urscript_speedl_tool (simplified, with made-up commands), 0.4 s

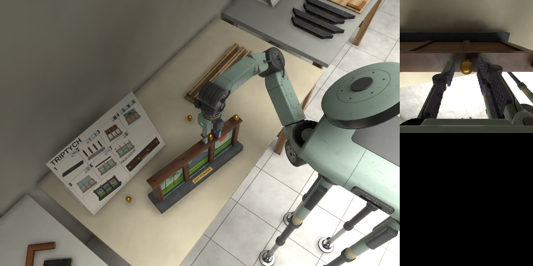R 37 1120 683, 0 100 0, 76 0 65, 40. Base. Camera 1360, 0 85 53, 100 0 0

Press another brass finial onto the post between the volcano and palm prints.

speedl(in_tool([0.039, 0.002, -0.038, 0.03, 0.02, -0.07]), a=5)
rq_move(171)
set_base([0.000, 0.000, 0.000])
